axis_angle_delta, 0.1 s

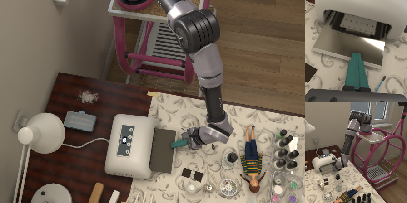R 774 177 773, 17 -64 -75, -96 -26 0, 0. Camera 1077 250 2098, -33 -14 -93, -21 97 -7

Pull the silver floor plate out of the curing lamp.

position: 0.0 0.3 1.2; rotation: 0.09 0.03 1.00 5.0; gripper: 2.7
